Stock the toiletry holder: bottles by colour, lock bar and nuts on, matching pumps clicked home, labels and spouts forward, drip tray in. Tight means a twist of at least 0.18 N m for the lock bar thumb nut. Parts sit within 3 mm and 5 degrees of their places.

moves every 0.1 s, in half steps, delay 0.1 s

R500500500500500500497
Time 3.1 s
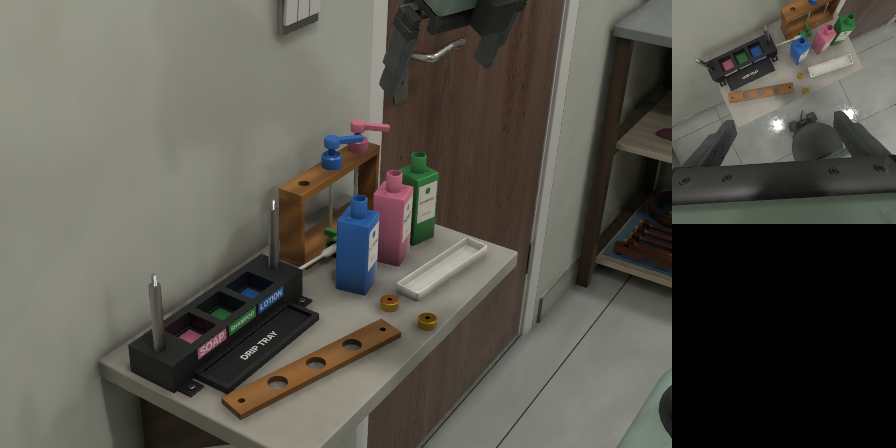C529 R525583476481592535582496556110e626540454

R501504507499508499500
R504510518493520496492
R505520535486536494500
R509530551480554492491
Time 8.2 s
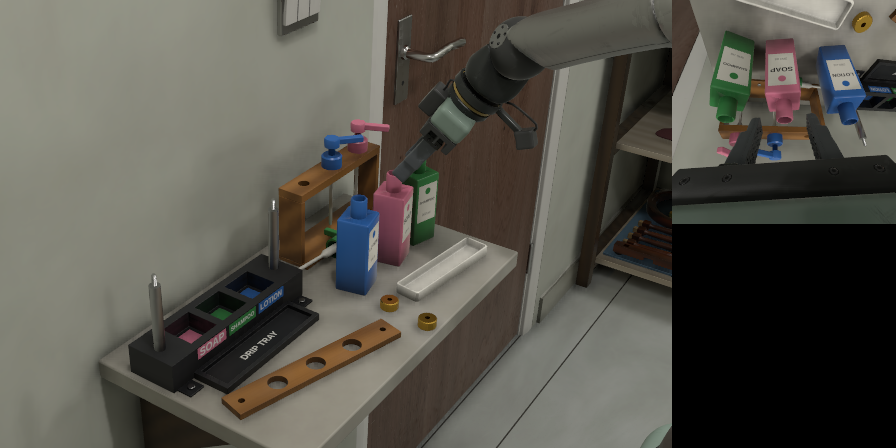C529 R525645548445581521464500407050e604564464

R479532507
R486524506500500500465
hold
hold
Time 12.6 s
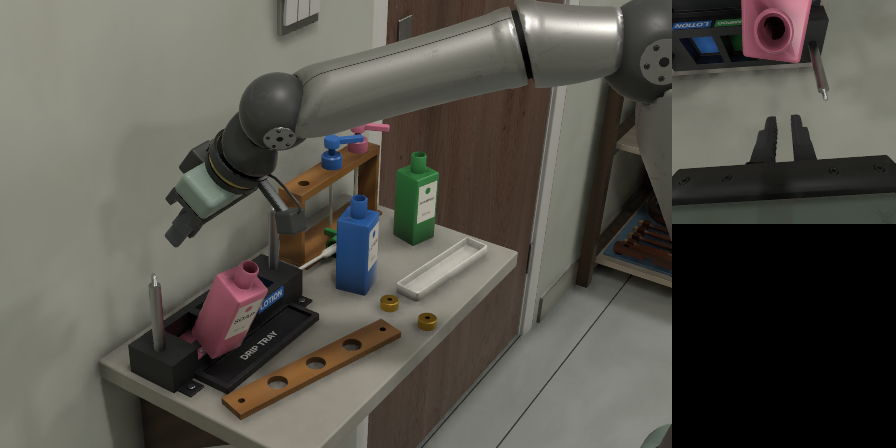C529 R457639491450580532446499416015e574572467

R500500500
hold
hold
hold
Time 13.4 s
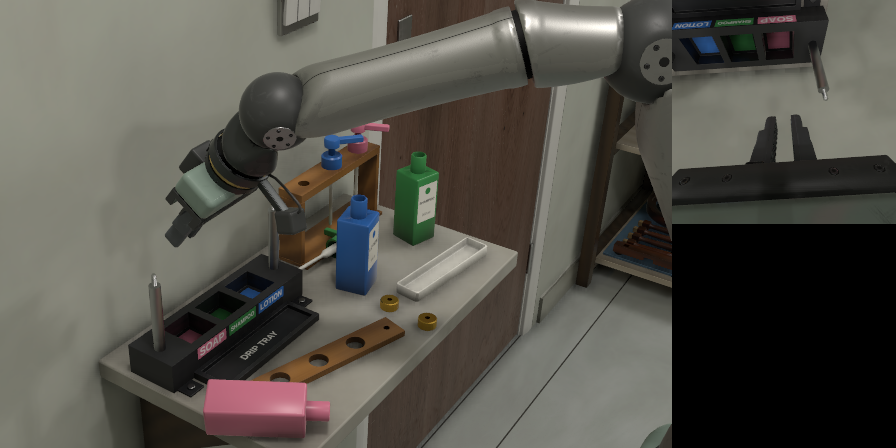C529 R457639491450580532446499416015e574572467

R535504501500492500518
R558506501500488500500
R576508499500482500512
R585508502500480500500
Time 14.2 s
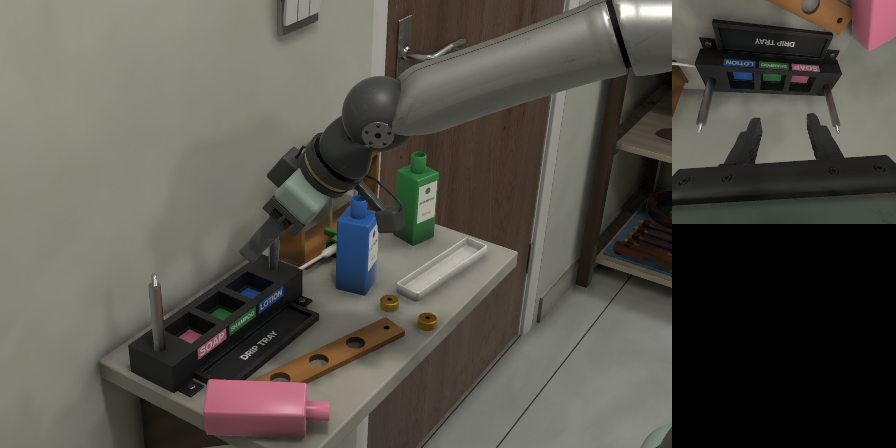C529 R480641492444580523462500407050e597564461

hold
hold
R503506489501496499500
R508516474504492499505
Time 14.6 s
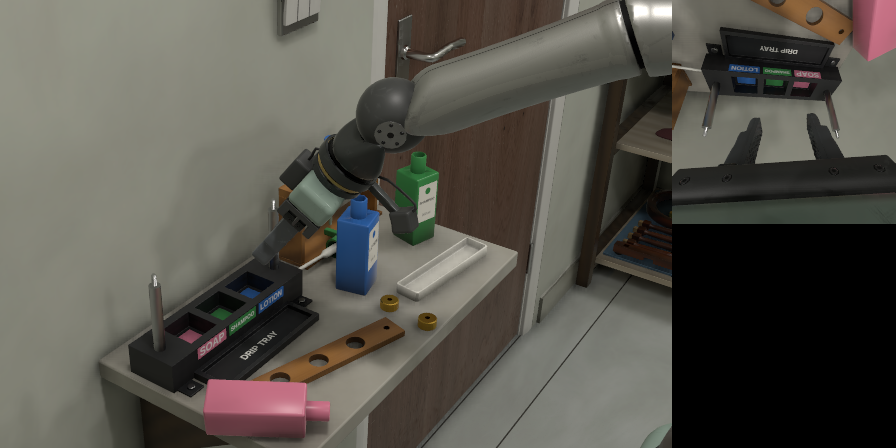C529 R483642492444580522464500407050e598564460

R514526455508488500500
R518534439511486500507
R520540428514482500500
R522544423516480498504
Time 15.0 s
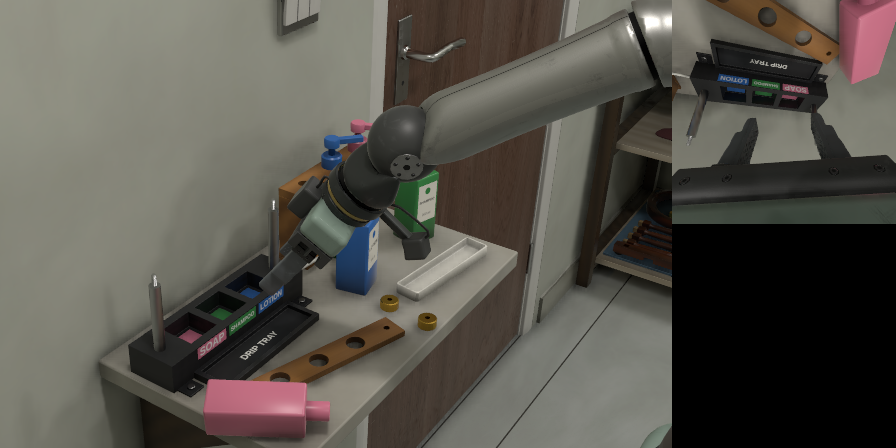C529 R485647482443579522472506404059e601564457

R523544422516480498500
R522546421514482500504
R520542428513482501500
R518536436511484503500
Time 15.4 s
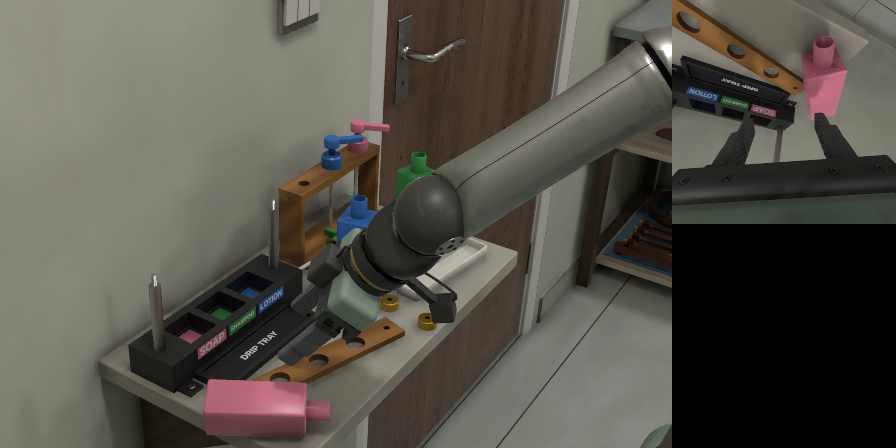C529 R490657465440577522486518402067e602563455

R512526453509488503500
R507518470507492501500
R504510487
R501502496
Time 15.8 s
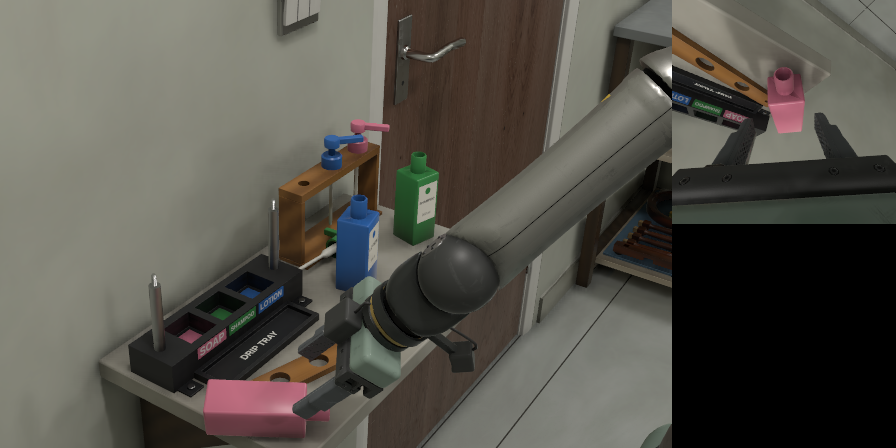C529 R493663455437574522495525403067e600563454

hold
hold
R493512504
R489528509
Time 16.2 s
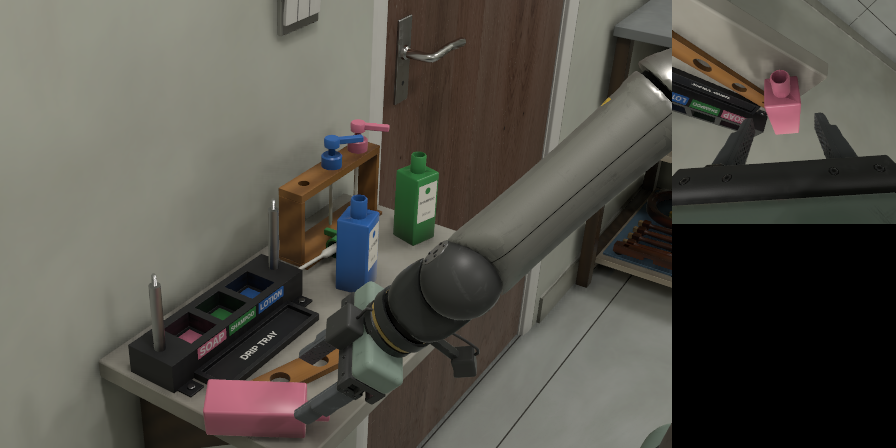C529 R493663454437574522496525403067e600564454

R485540510
R483544511
R485538510
R489528509500500500468
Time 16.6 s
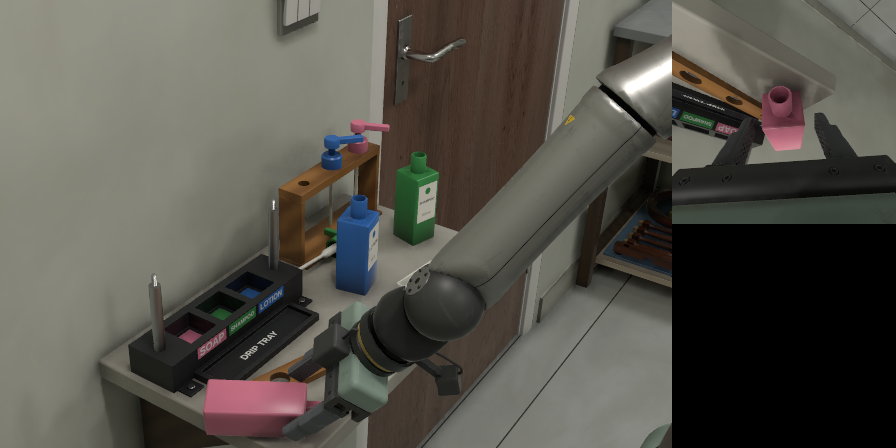C529 R489672456437574522496525403067e591565457

hold
hold
hold
hold
hold
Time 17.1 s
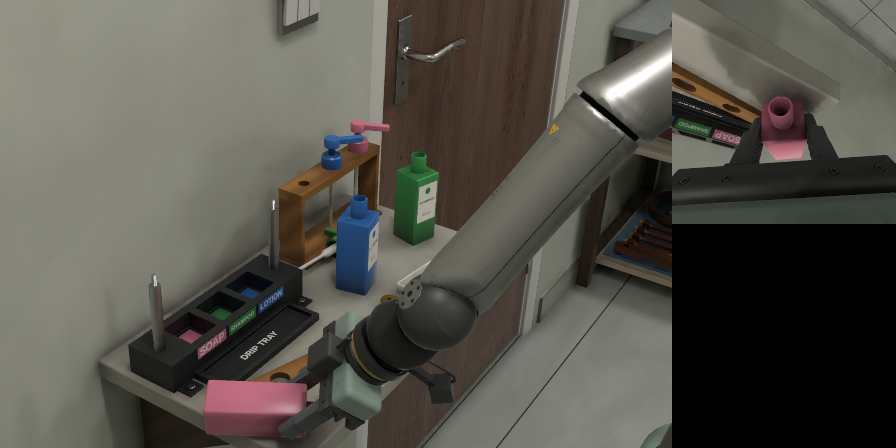C529 R489675457437574522496525403043e587566459

R500498500500500500490
hold
hold
R500484500
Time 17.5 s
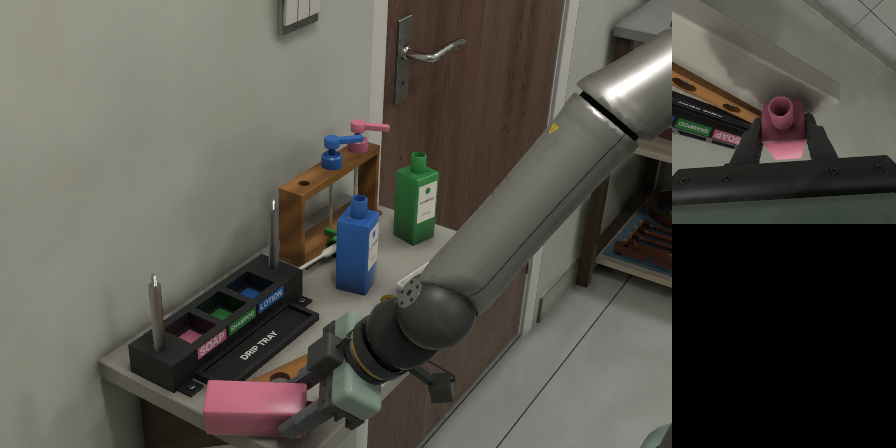C529 R489675457437575522496525403043e587566459

R500466500
R501458501500496494500
R503454500498490487500
R501454499498488484500
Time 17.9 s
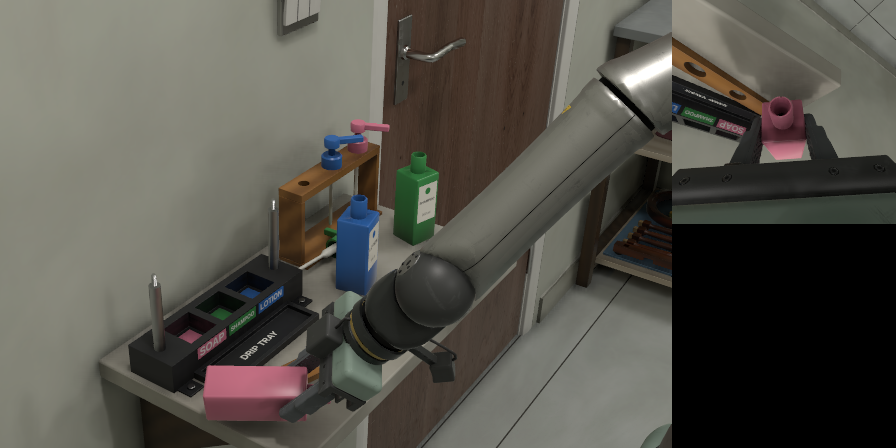C529 R489668457439577520499525403043e592565457

R503468497500484480500
R504486496501478473500
R506492497500476469500
R508490497502472463500e472508534
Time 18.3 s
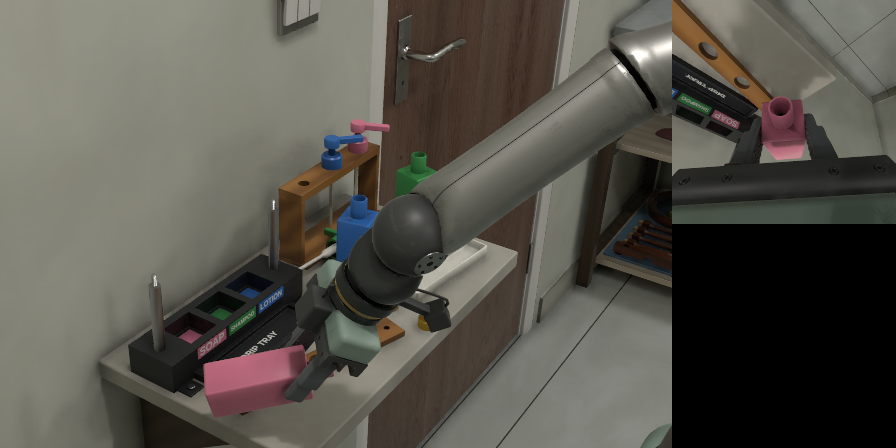C529 R490662457452587513516523404043e595564458

R510488498507466456500e458514543
R509488503511464455500e447518540
R509488503515464453500e437522533
R510484504519464455500
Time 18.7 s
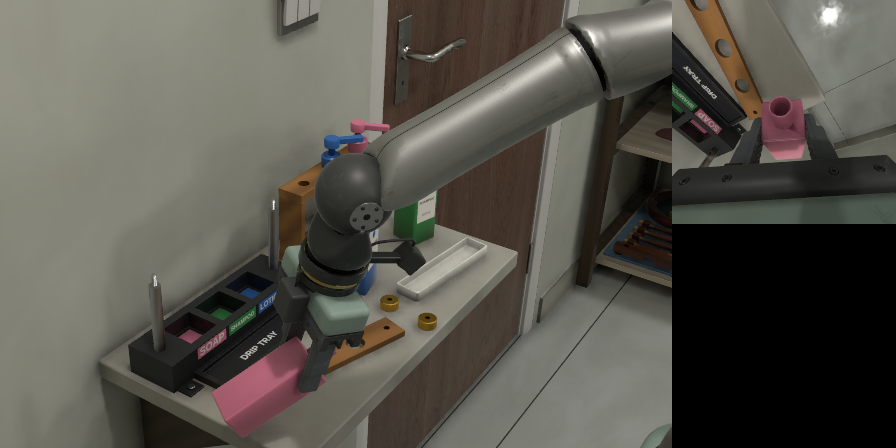C529 R491660457476597509542518411043e587567466

R509484506524464456500
R507484507526464459500
R506482508528466460500
R506480511534466463500
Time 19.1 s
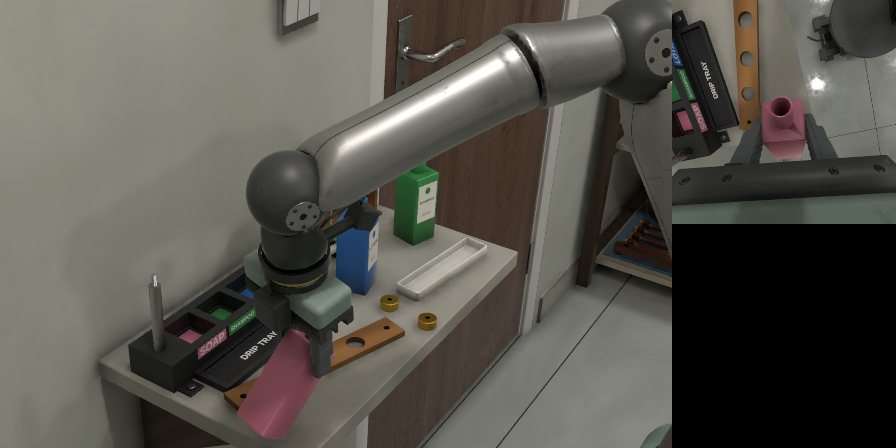C529 R493656458509596525573511432043e573573470

R503482511536464466500
R502484513536464468500
R499486513536466471500
R497492514538468476500
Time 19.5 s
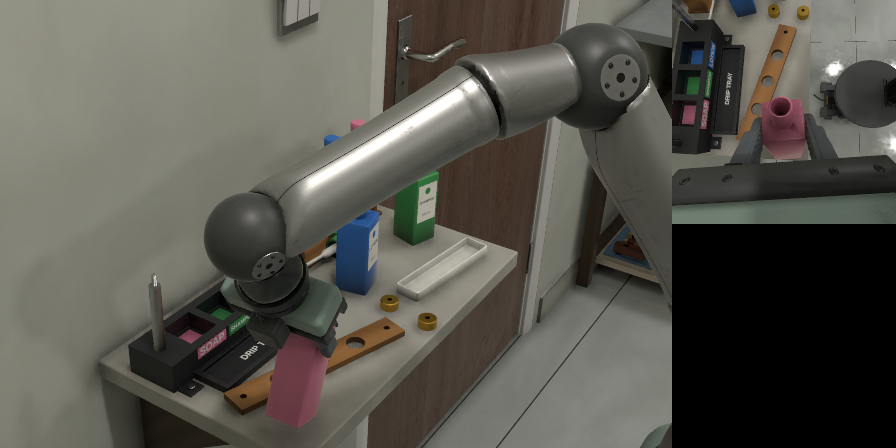C529 R494652461522582553590504456043e561579467

R494502514537470480500
R496512510525480488500
R499520504513490496500
R501516501
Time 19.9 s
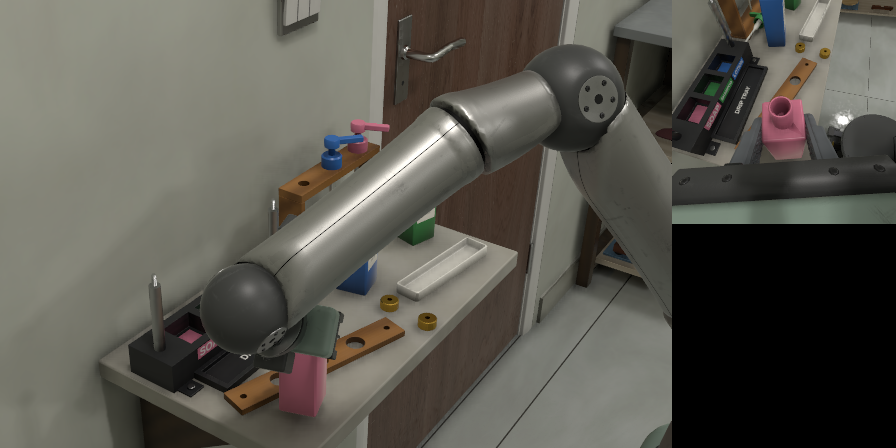C529 R493653463520565574596500473043e555582462

hold
hold
hold
R499500499
R499506499
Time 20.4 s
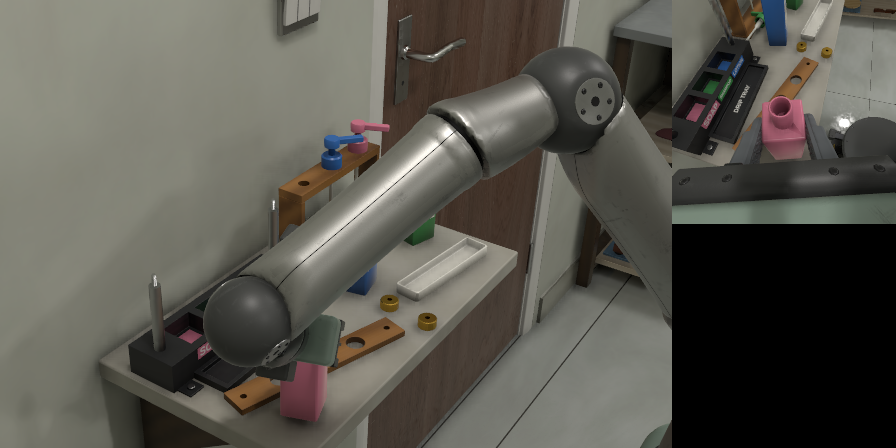C529 R493655463519564574597500474043e554583462

R500510500
R500510500501502499500
R500510500
R500510500
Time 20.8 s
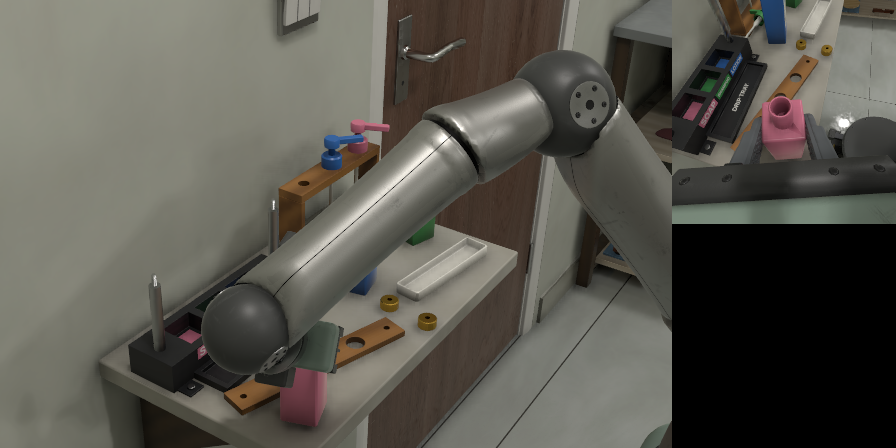C529 R493657463520564574596500474043e553584462

R501508501
hold
R500504500
R500500500
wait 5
R500498500499500499517
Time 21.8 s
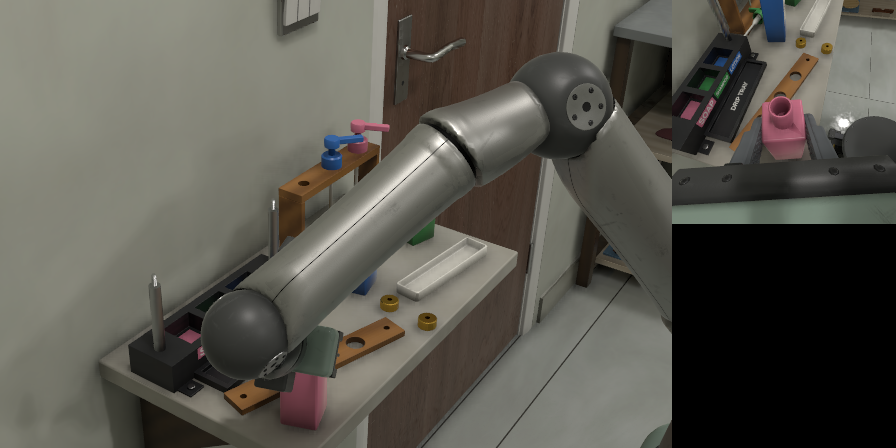C529 R493658463520564574596500473043e553584462

hold
R500498500
hold
hold
hold
